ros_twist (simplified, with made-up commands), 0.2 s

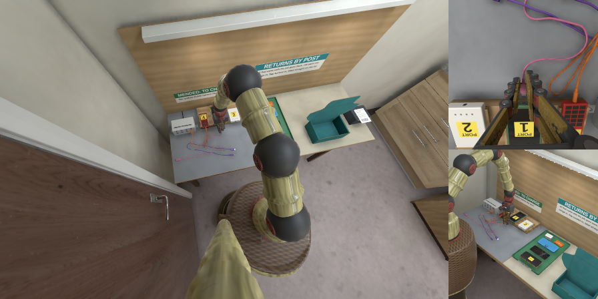R 567 299 53, -1 0 -100, -38 93 0, 10. Base. Camera 37 204 1054, 35 5 -93, 14 -99 0

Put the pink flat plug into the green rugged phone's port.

twist: {linear: {x: 0.013, y: 0.001, z: -0.010}, angular: {x: 0.00, y: -0.01, z: -0.03}}
gripper: {position: 0.000}
cmd_vel: {linear: {x: 0.000, y: 0.000}, angular: {z: 0.00}}
